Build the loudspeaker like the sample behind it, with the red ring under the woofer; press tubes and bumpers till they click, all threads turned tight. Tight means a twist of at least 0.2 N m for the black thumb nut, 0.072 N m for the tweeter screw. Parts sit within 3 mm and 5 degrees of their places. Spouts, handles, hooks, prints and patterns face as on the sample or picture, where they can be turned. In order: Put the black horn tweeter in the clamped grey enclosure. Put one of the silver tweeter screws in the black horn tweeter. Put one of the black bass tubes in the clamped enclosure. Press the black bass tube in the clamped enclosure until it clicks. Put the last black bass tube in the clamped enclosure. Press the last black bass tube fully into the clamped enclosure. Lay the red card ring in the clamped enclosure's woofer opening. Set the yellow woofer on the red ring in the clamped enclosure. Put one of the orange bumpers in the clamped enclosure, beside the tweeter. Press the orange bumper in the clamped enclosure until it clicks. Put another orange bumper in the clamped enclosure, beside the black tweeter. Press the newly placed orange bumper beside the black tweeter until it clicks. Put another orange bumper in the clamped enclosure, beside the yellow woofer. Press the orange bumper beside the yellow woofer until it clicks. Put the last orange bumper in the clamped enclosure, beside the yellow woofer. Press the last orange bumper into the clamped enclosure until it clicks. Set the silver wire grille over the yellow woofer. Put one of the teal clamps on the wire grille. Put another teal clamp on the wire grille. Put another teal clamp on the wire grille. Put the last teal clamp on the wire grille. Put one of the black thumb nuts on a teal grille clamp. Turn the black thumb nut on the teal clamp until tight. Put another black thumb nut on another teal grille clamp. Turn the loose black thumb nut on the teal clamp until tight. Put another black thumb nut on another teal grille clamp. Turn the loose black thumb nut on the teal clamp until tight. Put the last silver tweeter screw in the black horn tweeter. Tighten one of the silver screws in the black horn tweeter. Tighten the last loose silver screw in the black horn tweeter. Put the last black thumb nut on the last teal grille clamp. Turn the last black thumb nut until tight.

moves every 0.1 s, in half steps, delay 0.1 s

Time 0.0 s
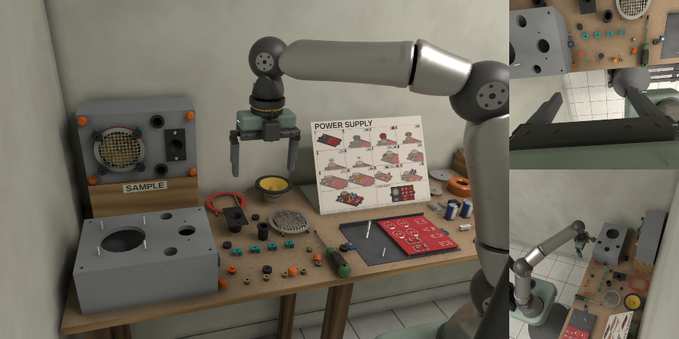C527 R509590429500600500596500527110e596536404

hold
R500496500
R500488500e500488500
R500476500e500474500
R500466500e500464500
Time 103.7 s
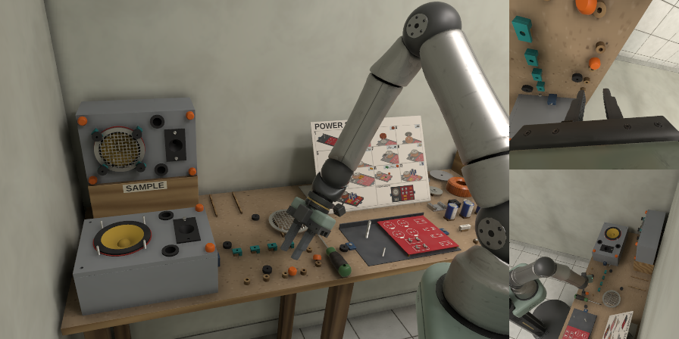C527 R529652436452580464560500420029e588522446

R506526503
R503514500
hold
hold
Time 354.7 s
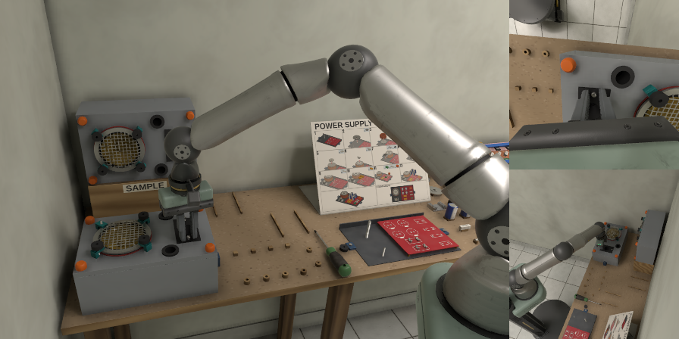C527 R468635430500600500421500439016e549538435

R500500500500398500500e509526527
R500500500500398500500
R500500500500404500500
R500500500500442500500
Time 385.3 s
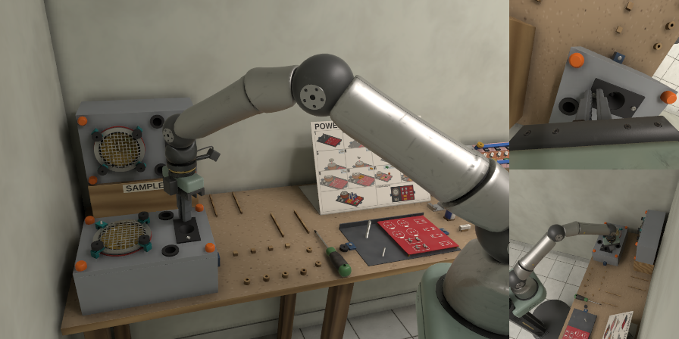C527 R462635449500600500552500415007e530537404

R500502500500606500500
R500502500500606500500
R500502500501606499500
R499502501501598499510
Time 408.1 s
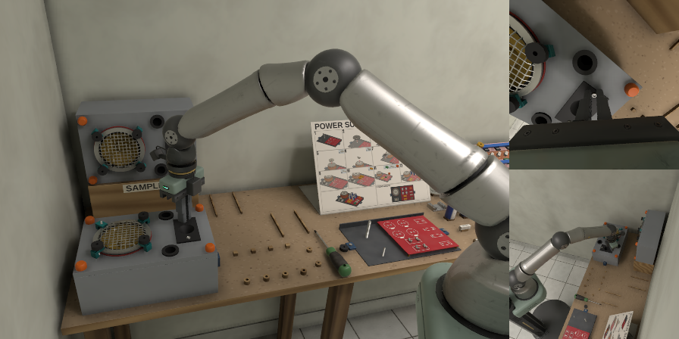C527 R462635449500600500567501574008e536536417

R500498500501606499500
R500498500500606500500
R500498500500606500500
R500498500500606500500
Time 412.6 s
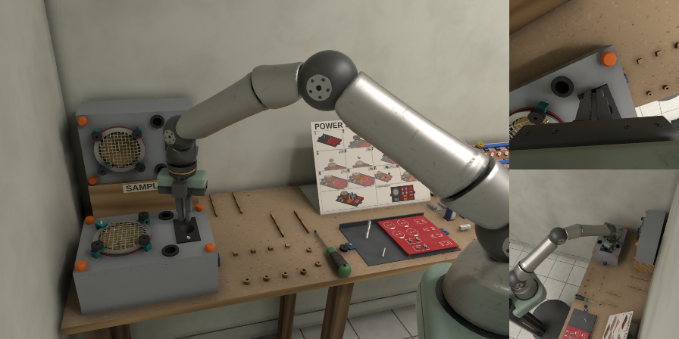C527 R462635449500600500597500476007e533536410

R500500500500604500500
R500500500500604500500
R500500500500580500500
R500500500500538500500
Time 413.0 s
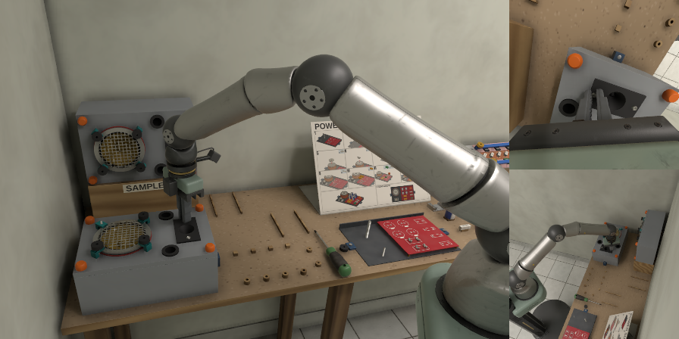C527 R462635449500600500561500420007e531537406

hold
hold
R500500500500500500510
R500500500500500500509
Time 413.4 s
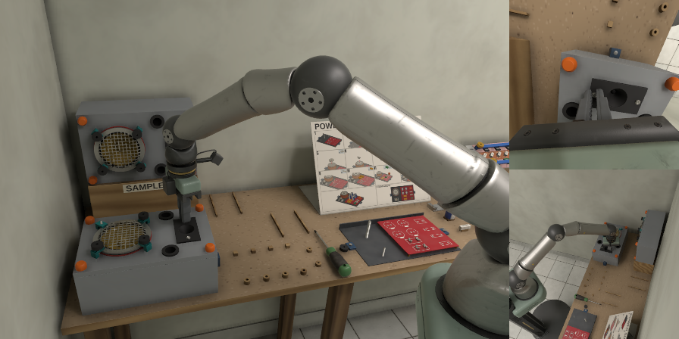C527 R462635449500600500553500415007e530537404

hold
hold
R500498500
R500488500500498500500
R501478499500494500500
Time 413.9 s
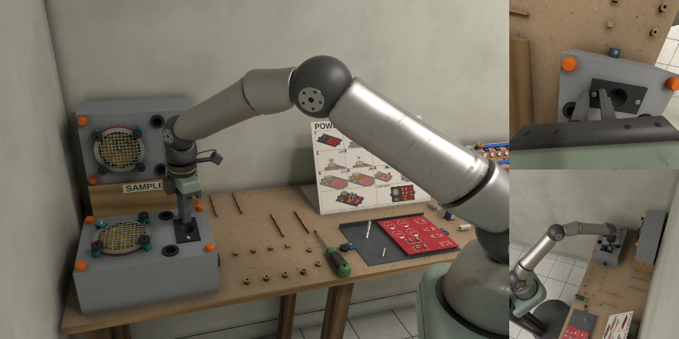C527 R462635449500600500553500415016e530537404

R502472493500484500500
R503470489500472500500
R505470482500466500500
R508474476500466500500
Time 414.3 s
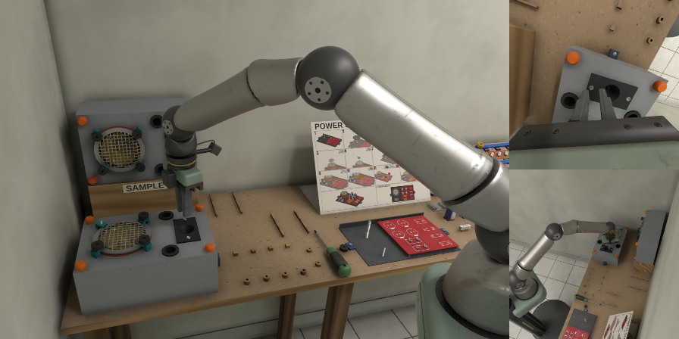C527 R463628447500600500568500427016e533532403

R510480469500466500500
R510486466500464500500
R508492465500464500500
R510500466500464500500
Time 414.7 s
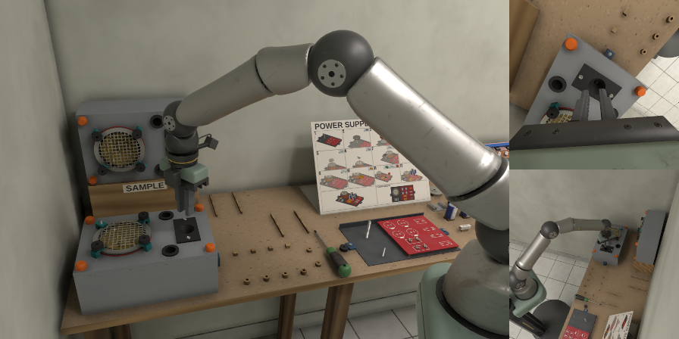C527 R465624440500600500586500448016e537526400

R510508466500464500500
R508512468500466500500
R507518472499466499500
R506524480499468499500
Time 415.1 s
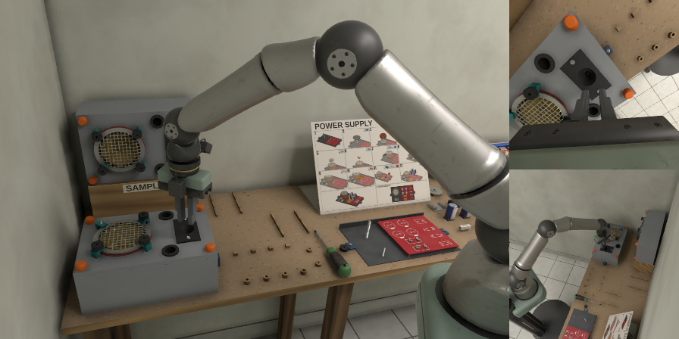C527 R467626433499600500595501470016e538523399

R503526489500474500500
R503526492500482500500
R502524496500490500500
R500518500
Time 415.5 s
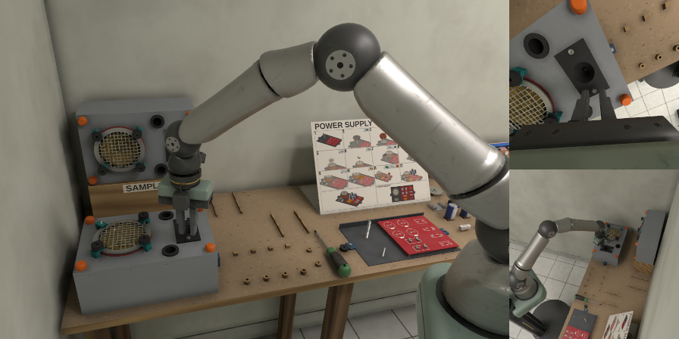C527 R468633431500600500599500488016e537525400

R500510500
hold
hold
hold
R500504500
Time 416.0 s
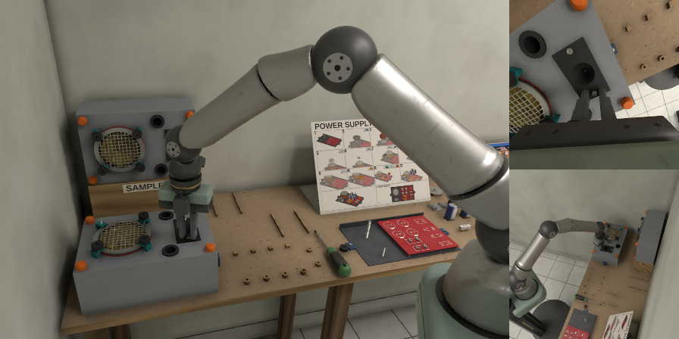C527 R468634431500600500599500488016e537525400

R500510500
hold
hold
R500500500500500500484
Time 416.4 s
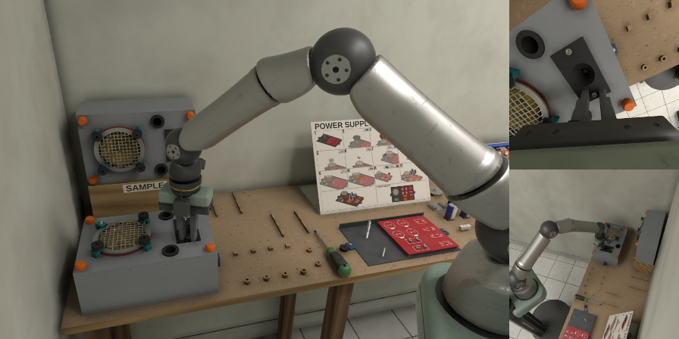C527 R468635431500600500599500488016e536526400

hold
hold
hold
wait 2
R500500500500544500500
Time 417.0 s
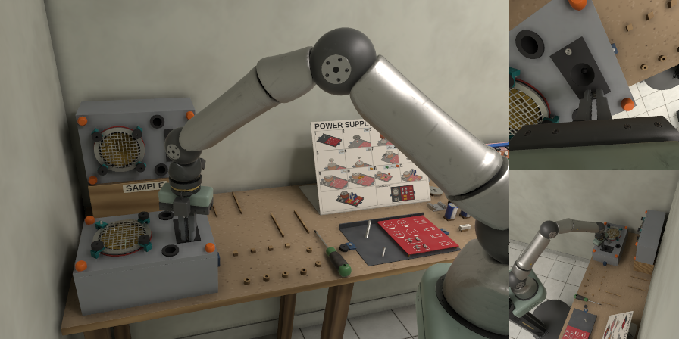C527 R468635431500600500599500488007e536526400

R500500500500588500500
R500500500501602499500
R500500500501604499500e488504473
R500500500500604500500
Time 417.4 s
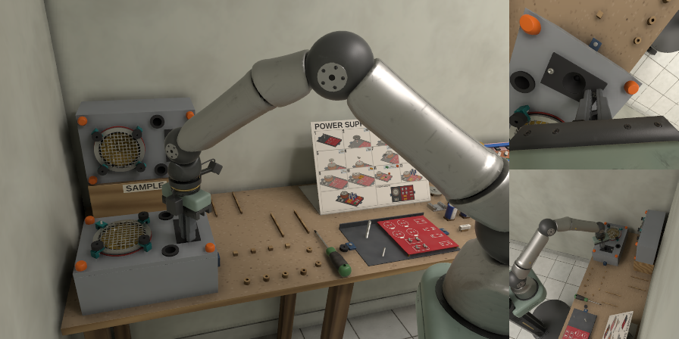C527 R468635431501600500573500432007e534527395

R500500500501596501500
R500500500500560500500
R500500500500520500500
R500500500
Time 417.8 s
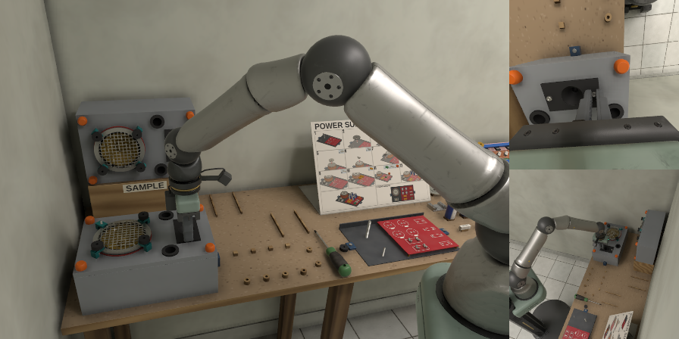C527 R468635431500600500525500403007e532528390

hold
R500500500500508500500
R500500500500544500500
R500500500500576500500
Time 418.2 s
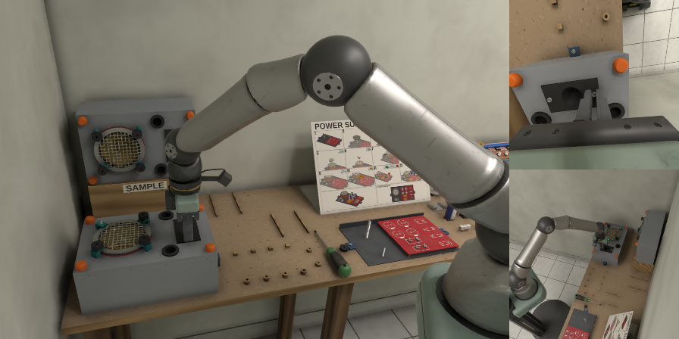C527 R468635431500600500510500401007e532528389

R500500500500556500500
hold
hold
hold
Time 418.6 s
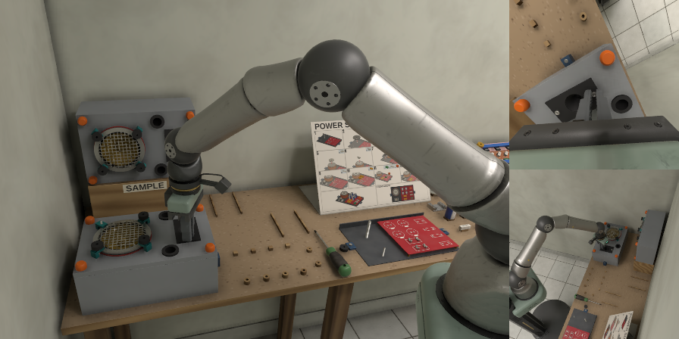C527 R468635431500600500486500401007e531529387

R500500500500500500510
R500500500500500500509
hold
hold
R501494501
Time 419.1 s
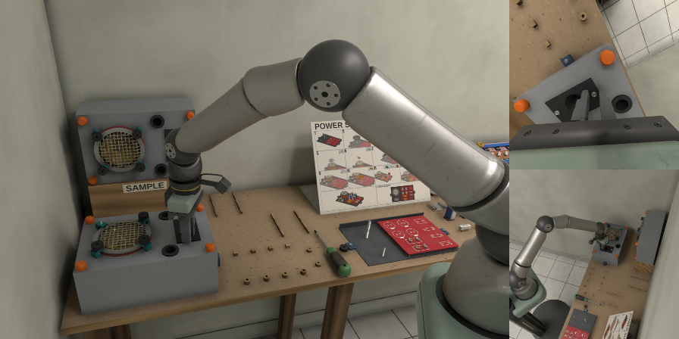C527 R468635431500600500486500401016e531529387

R504480502501498499500
R524470508503492494500
R557466518505484487500
R584472528505480485504
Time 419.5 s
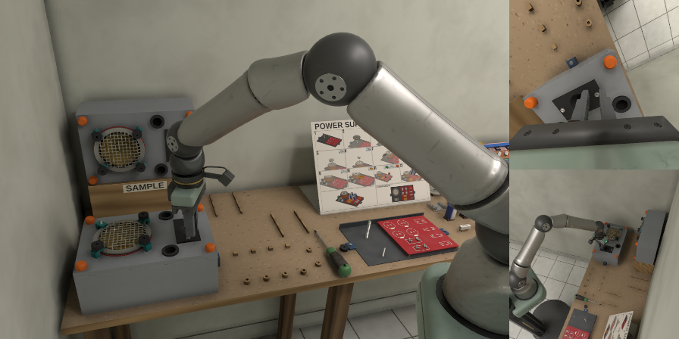C527 R474630433505600502492503400016e534524386

R598482532505480487500
R603494535505482487509
R605502533502484487500
R603508535502486487505
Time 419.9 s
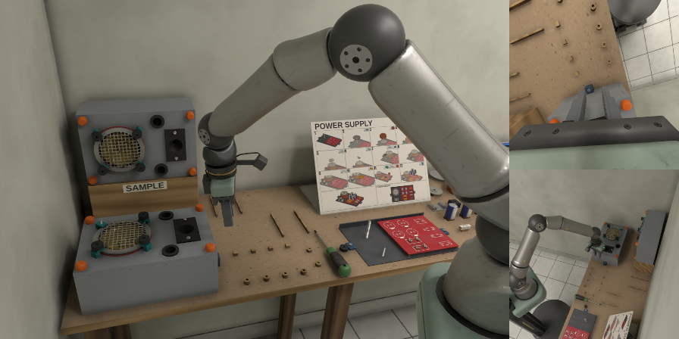C527 R494627439512599506506506400027e540517386

R605512536503488489500
R603514535502488490500
R602518533502488490500
R601522535502488490500
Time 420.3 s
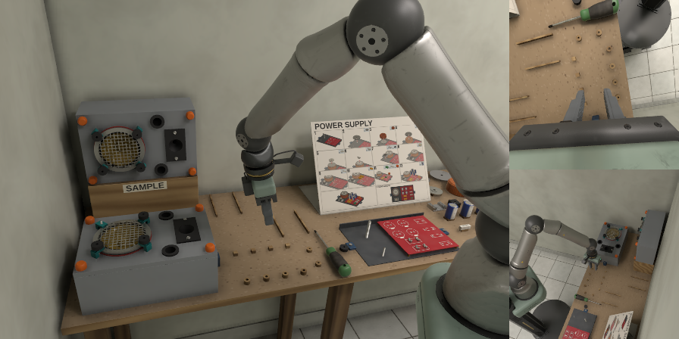C527 R520631448520598510517506402032e547511390

R601524535502488490500e516492526
R599528533502488490500e513496529
R598532532500488489500e505504528
R598536532502488487500e496512531
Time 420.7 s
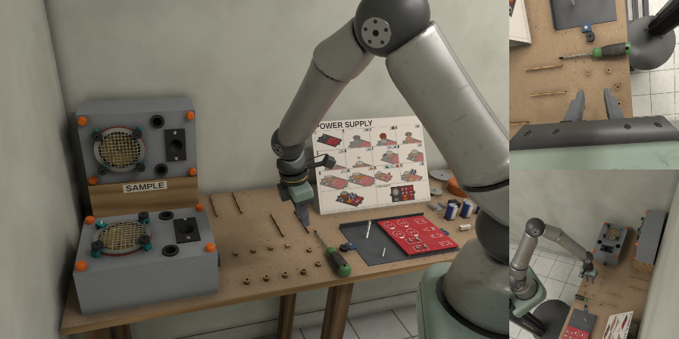C527 R540636454525596512526506404032e550510394

R596542533502486487500
R591548530500486486500
R583556527500486486500
R564560522500486489500
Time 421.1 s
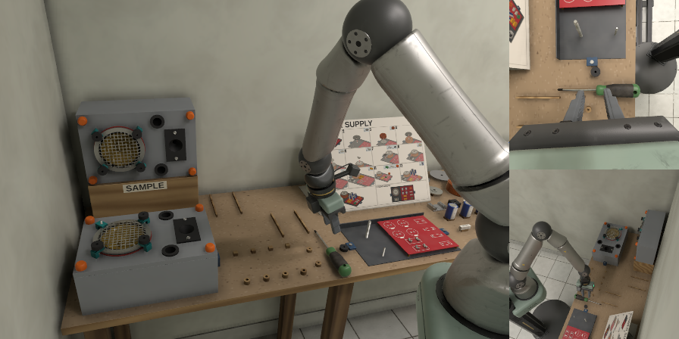C527 R563648462534592517538502408032e546517405

R543556514499488490500
R524546508499492493500
R508532503
R501518501
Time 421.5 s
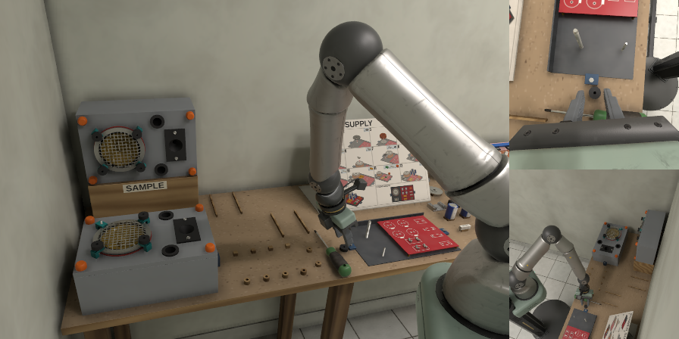C527 R570659464538591518544499410032e541526411

hold
hold
hold
R501512499
R501524499
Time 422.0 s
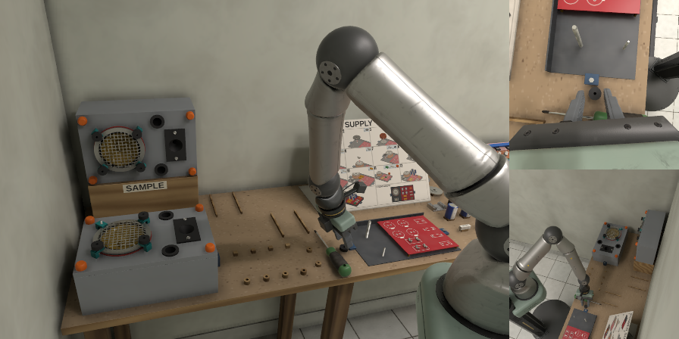C527 R569659464538591518544500410032e540526411

R501526501
R501520501
hold
R500502500
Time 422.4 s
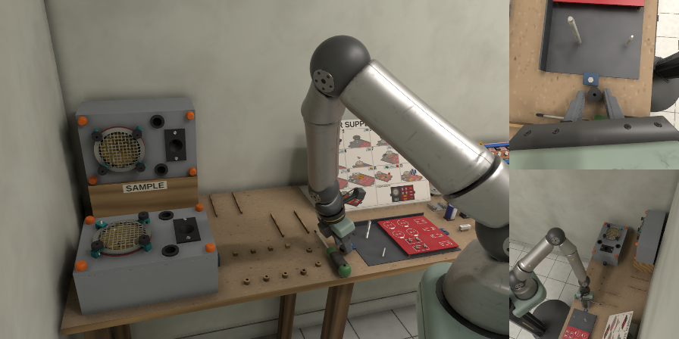C527 R570665464538591518544500410032e538531413

R500500500500500500468
hold
hold
hold
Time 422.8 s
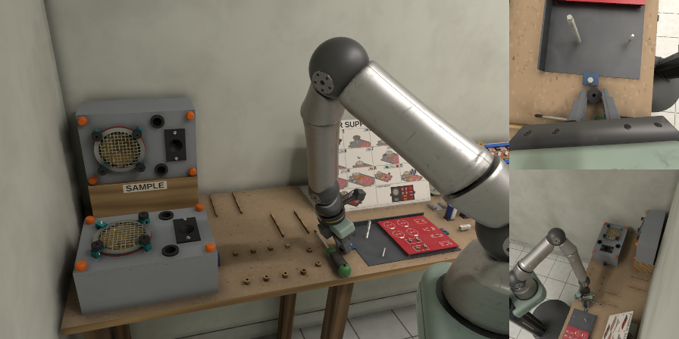C527 R570665464538591518544500410024e538531414

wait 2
R500486500
R497468500500498500500
R487448498497488503500
R475436496493476504500
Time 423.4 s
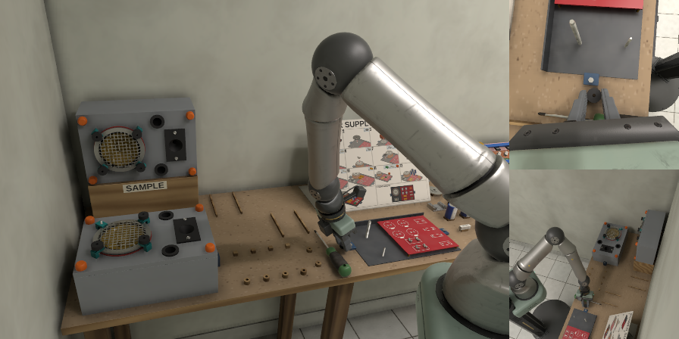C527 R570661464538591518544500410024e539528412

R461432493491470505500
R447434490491466505500
R431436488491464505500e551446472
R417440487491466505500e546456476
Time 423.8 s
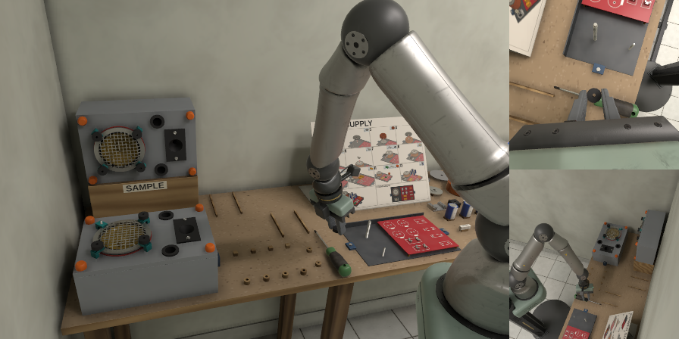C527 R559645462528594521566497425024e553511403

R410446486493466504500e533468477
R403452484494466505500
R400456484494468505500
R399460482496470504500
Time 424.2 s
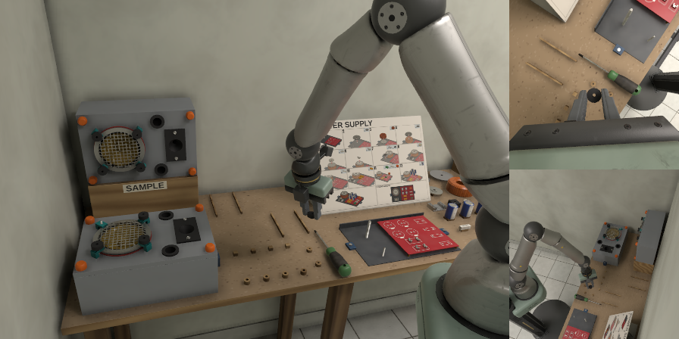C527 R541634459520595522582496442024e558506400

R397464481497470506500
R396468482498470504500
R396472482498472504500
R393474482498472504500
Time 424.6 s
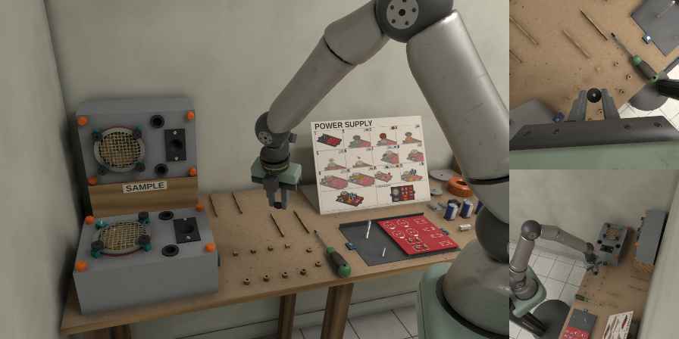C527 R515625455511596524594498466024e556506397

R393476482498472504500
R393480482500472503500
R393482482501472504500
R393482482501472504500
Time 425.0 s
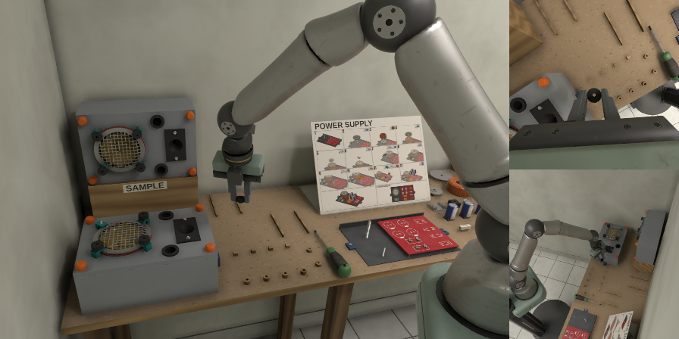C527 R494620451504597524599499484024e552509396

R393484482501470504500
R393488482504470504500
R393492482504470504500
R392494481504470504500
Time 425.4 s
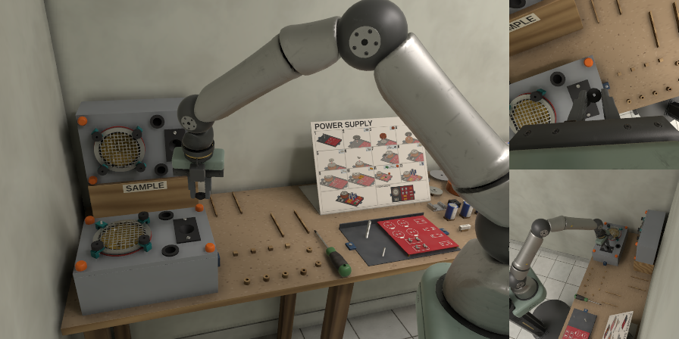C527 R467616447495596526599502510024e541519397

R392496483504470504500
R392500481504468504500
R393504482507466504500
R396508482510464505500
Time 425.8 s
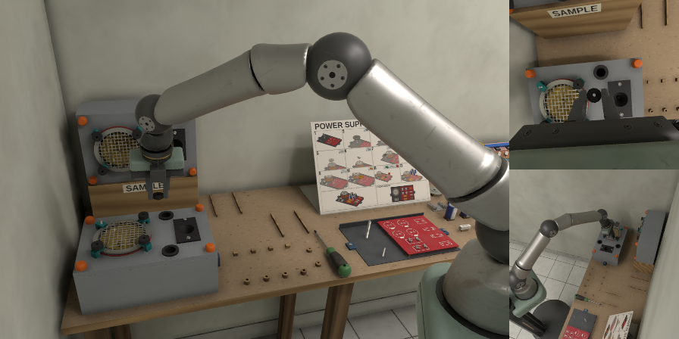C527 R442616443486595527594504534024e530534398

R406514484510464505500
R416518486510464505500
R432522489510464505500
R445526491511468503500
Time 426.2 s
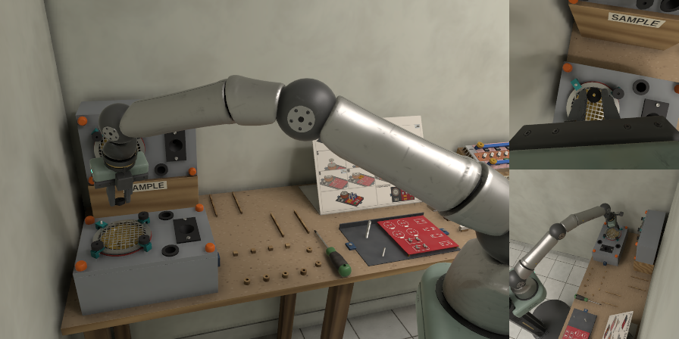C527 R424619440477593528583503556024e523547399

R462528494508476503500
R475530496506484503500
R486526500504492502500
R494522500
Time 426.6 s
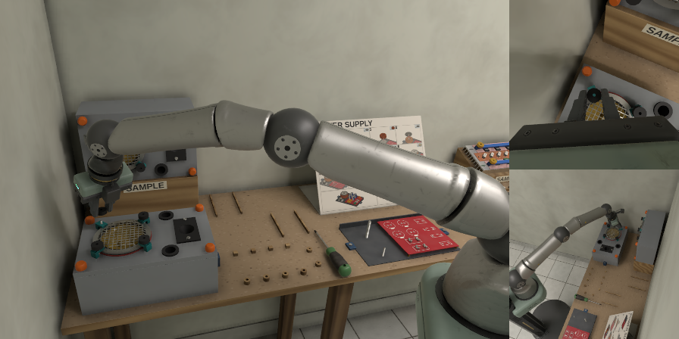C527 R415625438470591529570500571024e519560399

R499512499
hold
hold
hold
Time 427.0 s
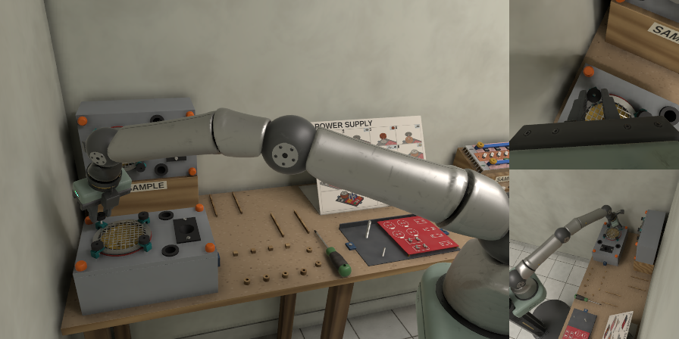C527 R414628438470591530570500572024e519561399

R501502501
R501506501
R500508500
R501510499
R501508499
